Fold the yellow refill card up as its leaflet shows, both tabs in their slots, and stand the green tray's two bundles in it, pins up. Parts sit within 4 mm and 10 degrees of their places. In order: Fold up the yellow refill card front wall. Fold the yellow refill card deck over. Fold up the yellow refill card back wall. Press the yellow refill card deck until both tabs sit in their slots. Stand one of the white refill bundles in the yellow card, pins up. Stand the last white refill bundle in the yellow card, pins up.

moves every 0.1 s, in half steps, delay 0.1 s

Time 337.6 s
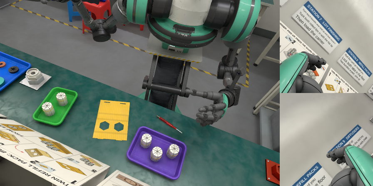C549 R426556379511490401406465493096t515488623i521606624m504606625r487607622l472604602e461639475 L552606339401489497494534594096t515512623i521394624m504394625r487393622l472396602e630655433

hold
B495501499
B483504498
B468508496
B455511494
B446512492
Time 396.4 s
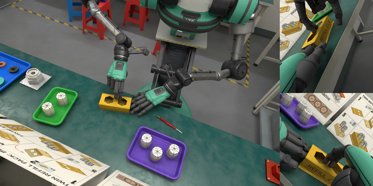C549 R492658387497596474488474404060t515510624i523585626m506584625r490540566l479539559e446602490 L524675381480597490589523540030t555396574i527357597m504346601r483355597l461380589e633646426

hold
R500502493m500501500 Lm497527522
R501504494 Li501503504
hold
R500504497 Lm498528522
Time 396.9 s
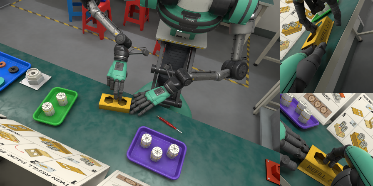C549 R492658386497597474488474404060t515510624i523585626m506585625r490540566l479539559e446602489 L524675381479597490589523539030t555396574i527357598m504346601r483355597l460380589e633646426

R499506496
hold
Rm500499500 Li501503503
hold
Lm498528521
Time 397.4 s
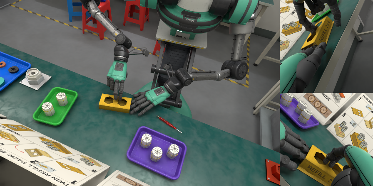C549 R492658386497596474488473404060t515510624i523585626m506585625r490540566l479539559e446603489 L524675381479597490589523539030t555396574i527357598m504346601r483355597l460380588e633646426

R499506498 Li500503502
Rm500499501 Lm497527521
R499504498 Li500503502
R499500498 Li500504503
R499498498m500498501 Li500505504
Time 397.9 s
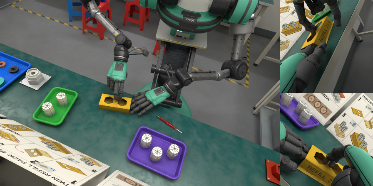C549 R492658386497596474488473404060t515510624i523585626m506585625r490540566l479539559e446603489 L524675381480597490589523539029t555396574i527357597m504346601r483355597l460379588e633646426

R499496498 Li500504503m498527522
Rm500498500 Li501502502
R500498497 Li500502503
R500500497m500499499 Lm498528522
Li500503504
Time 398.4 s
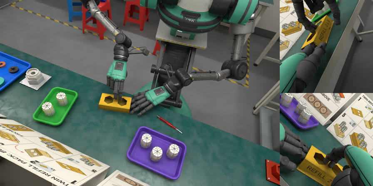C549 R492657386497597474488474404060t515510624i523585626m506584626r490540566l479539559e446602489 L524675381480597490589523539029t555396574i527358596m504346601r483355597l460379588e633646426

hold
Li500504504
Li500504505m498529522
R499506498
R499510498 Lm498529522
R500512500 Li500502503l500501500
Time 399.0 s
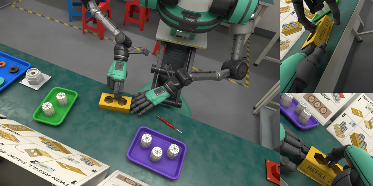C549 R492657386497597474488474404059t515510624i523585626m506584625r490540566l479539559e446602489 L524675381479597490589523539029t555396574i527358598m504347602r483355597l460379588e633646426

R500512500m500501500 Lm498528522
R501512504 Li500501502l500498497
R500510507
R502510509 Li500503503m498528522
R502508509m500497501 Li500505505
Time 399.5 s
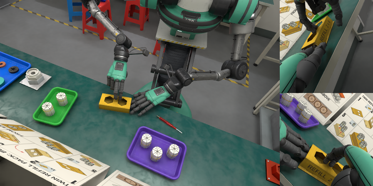C549 R492658387497596473488473404061t515510624i523585626m506587625r490540566l479539559e446602490 L524675381479597490589523539030t555396574i527356597m504346601r483355597l461380589e633646426

R501504504m501496501 Ll499497496
R498500501m501495501 Li500502502
R500496497m501494501 Li500501501
R501494494m500494500
R500494493
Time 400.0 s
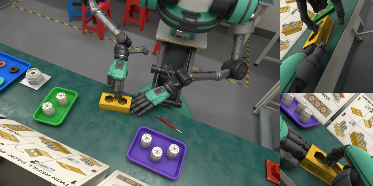C549 R493657388497596474488474404059t515510624i523585626m507584626r490540566l479539559e446601490 L524675381479597490589523539030t555396574i527356597m504346601r483355597l461379588e633646426

R497496490
R497500490
R497502490m499501500 Li500502502m498529523
R498504491
Rm499502500
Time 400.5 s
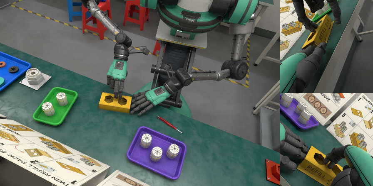C549 R492657386497597474488474404058t515510624i523585626m507581625r490540566l479539559e446602489 L524675381480597490589523539030t555396574i527356597m504346601r483355597l461379588e633646426

R500502497m500502500
Rm500502500
Rm500502500
hold
hold
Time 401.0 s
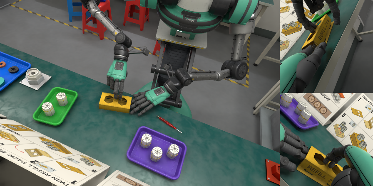C549 R492657386497597474488474404059t515510624i523585626m506584625r490540566l479539559e446602489 L524675381480597490589523539030t555396574i527357597m504346601r483355597l461379588e633646426

Rm501501500
R499504496 Lm499530523
R498504494
R500504493 Ll500501501
R499504496 Ll500498497
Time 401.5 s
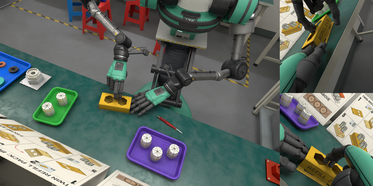C549 R492657385497597474488474404060t515510624i523585626m507585625r490540566l479539559e446603489 L524675381480597490589523540030t555396574i527357597m504346601r483355597l460379588e633646426

R500506497
hold
R500506497
Rm499500500
R498506497
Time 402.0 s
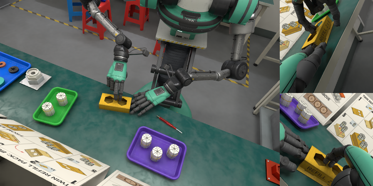C549 R492658385497597474488474404060t515510624i523585626m507585625r490540566l479539559e446603489 L524675381480597490589523540030t555396574i527357597m505346601r483355597l461379588e633646426

Ll499498497
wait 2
R500506497m500499501 Lm498530523
R500510497
R499512496
R499514496
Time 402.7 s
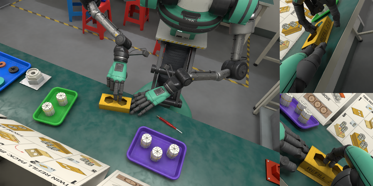C549 R492658385497596473488473404060t515510624i523585626m506584625r490540566l479539559e447604489 L524675381480597490589523540030t555396574i527357597m504346601r483355597l461380588e633646426

hold
R499512498
R499508498
R499504498m500501502
R499498498
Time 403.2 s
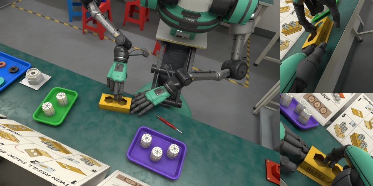C549 R492658385496596473488473405059t515510624i523585626m506584625r490540566l479539559e447604489 L524675381480597490589523540030t555396574i527357597m504346601r483355597l461380588e633646426

R499494498
R500494497
R500492497m500500499
hold
hold
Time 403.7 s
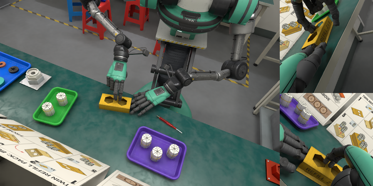C549 R492657385497597474488474404060t515510624i523585626m506584626r490540566l479539559e446603489 L524675381479597490589523539030t555396574i527357597m504346601r483355597l461379588e633646426

hold
R500508497
R500514497
R500516497 L510526500
R499512496 L509522498
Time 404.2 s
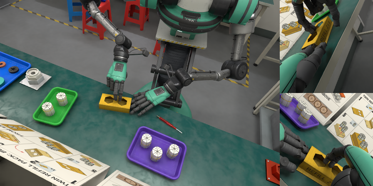C549 R492658385497597474488474404060t515510624i523585626m506584625r490540566l479539559e446604489 L524675381479597490589523539030t555396574i527357597m504346601r483355597l460379588e633646426

L506514498
L503508498i499501502
L502502496m498528521
L501498494
L505500496
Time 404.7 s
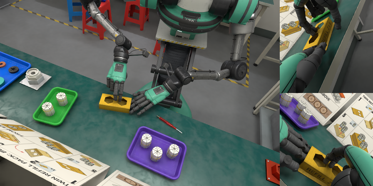C549 R492658384497596473488473404059t515510624i523585626m506583625r490540566l479539559e447604489 L524673381482598491590520540025t555396574i526360602m504351607r483355597l460379588e631645425

Rm500502501 L509504498i500497496
L516506501m498522515
L522508503i501495493m498521515l500501500
Rm500501502 L530506507i502494493m499519514
L538506511m499518513l500498497
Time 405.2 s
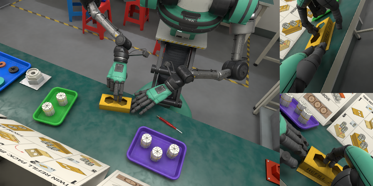C549 R492658384497596473488473404060t515510624i523585626m506584625r490540566l479539559e447604489 L527671381483598491590519540023t555396574i526358598m503358613r483355597l461381590e634645425

R498504501 L541496515
R498500501 L540484517m501512508
R498496501 L538464521m501509506e532488496
R499492498 L538450521i500500501m501502502l499497496
R500492500 L537438520m501491494
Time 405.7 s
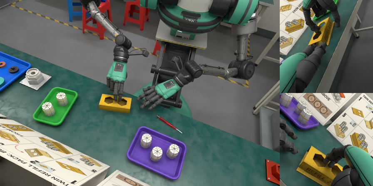C549 R492657384497597474488474404060t515510624i523585626m506585627r490540566l479539559e446603489 L537664386485599492590517541019t555396574i527356596m504368620r483355597l461380589e643644426

Rm500499499 L537442517m501485488
L531450515i500500499m501485487
L522464509i500499498m500490491
L512480506m500492492
Li500499498
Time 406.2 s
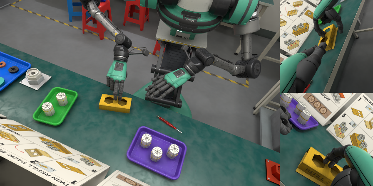C549 R492657385497597474488474404060t515510624i523585626m506584626r490540566l479539559e446603489 L543654389486599493590516541027t555396574i527357598m504350606r483355597l461379588e647641425

Li500499498
Li500498497
Li500498497
hold
hold
R501498502
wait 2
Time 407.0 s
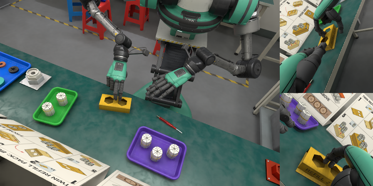C549 R492656385497597474488474404060t515510624i523585626m506584626r490540566l479539559e446603489 L544654389486599493590516541028t555396574i526359600m504347602r483355597l461379588e647641424

hold
R496476501t500501500m500499500
R486452501500502500500t500506500i500498500m500497499l500500499
R460442497498512491500t500502500m500497500l499500500 L500498500l500501501
R431456494499526478500t500504500m500498500l500499500 Ll500498497
R398470491498540467500t500509499i500495499m500495499r500500498l500500499
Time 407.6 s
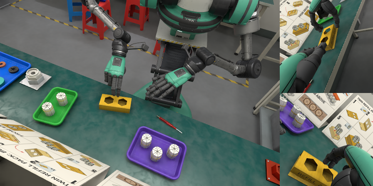C549 R489649385498597474484474405054t516513624i523583626m506582625r490540566l479539559e445597490 L544654389486599493590516541028t555396574i526359600m504347602r483355597l461379588e647641424

R379482488497548462500t499499500i500498500m501500500r500500501l501500500
R370488486496552458500m500501500r500500501
R370490486496554458500
R377490489496552461500t500498500 Ll499498497
R390490489497546465500
